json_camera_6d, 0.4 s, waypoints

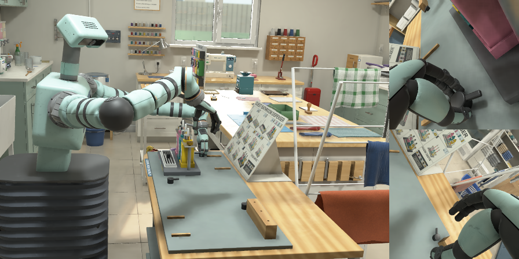R 35 5 1488, -5 97 24, 87 -8 49, 52, tips 13 7 104, 20 72 105, 5 72 106. L 33 110 2092, -4 97 24, -35 -24 91, 20, tips 13 -21 105, 20 -54 106, 5 -54 105. Base. Camera 631, 5 -97 -24
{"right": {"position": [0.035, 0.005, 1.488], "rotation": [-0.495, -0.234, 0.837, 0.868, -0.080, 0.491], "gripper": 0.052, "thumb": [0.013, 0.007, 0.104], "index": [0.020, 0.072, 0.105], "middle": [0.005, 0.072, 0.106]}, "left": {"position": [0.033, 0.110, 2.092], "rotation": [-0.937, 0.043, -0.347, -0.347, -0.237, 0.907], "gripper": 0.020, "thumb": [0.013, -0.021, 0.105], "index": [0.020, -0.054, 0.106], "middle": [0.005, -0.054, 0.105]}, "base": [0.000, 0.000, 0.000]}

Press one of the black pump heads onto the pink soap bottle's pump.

{"right": {"position": [0.034, 0.005, 1.488], "rotation": [-0.495, -0.234, 0.837, 0.868, -0.080, 0.491], "gripper": 0.053, "thumb": [0.012, 0.007, 0.104], "index": [0.021, 0.073, 0.105], "middle": [0.005, 0.072, 0.106]}, "left": {"position": [0.034, 0.109, 2.092], "rotation": [-0.937, 0.044, -0.347, -0.347, -0.237, 0.907], "gripper": 0.003, "thumb": [0.014, -0.038, 0.099], "index": [0.018, -0.046, 0.103], "middle": [0.005, -0.046, 0.102]}, "base": [0.000, 0.000, 0.000]}
